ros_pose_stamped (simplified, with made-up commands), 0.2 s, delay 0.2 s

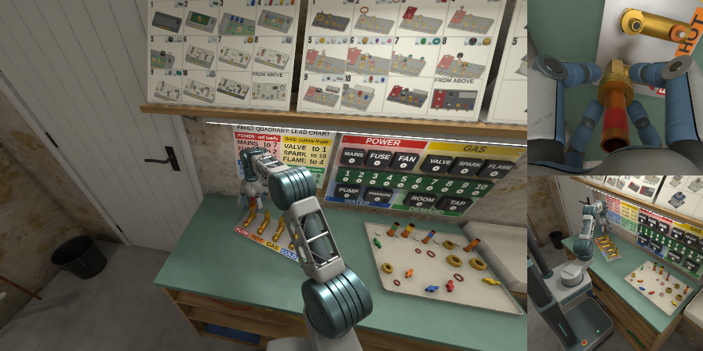R 613 344 91, 0 0 -100, -65 76 0, 50, tips 0 -35 157, 34 0 157, 0 34 157, -34 0 157. Base. Camera 25 180 734, 78 15 -61, 19 -98 0
pose: {position: {x: 0.6130, y: 0.3440, z: 0.0910}, orientation: {x: 0.347, y: -0.938, z: 0.001, w: 0.000}}
gripper: {position: 0.0504}
thumb: {thumb_x: 0.0000, thumb_y: -0.0349, thumb_z: 0.1570}
index: {index_x: 0.0345, index_y: 0.0000, index_z: 0.1573}
middle: {middle_x: 0.0000, middle_y: 0.0345, middle_z: 0.1570}
ring: {ring_x: -0.0341, ring_y: 0.0000, ring_z: 0.1570}
base: {forward: 0.0000, left: 0.0000, turn_left: 0.000}

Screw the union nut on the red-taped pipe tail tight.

pose: {position: {x: 0.6132, y: 0.3442, z: 0.0916}, orientation: {x: 0.712, y: -0.702, z: 0.001, w: 0.000}}
gripper: {position: 0.0503}
thumb: {thumb_x: 0.0000, thumb_y: -0.0348, thumb_z: 0.1570}
middle: {middle_x: 0.0000, middle_y: 0.0341, middle_z: 0.1569}
ring: {ring_x: -0.0339, ring_y: 0.0000, ring_z: 0.1570}
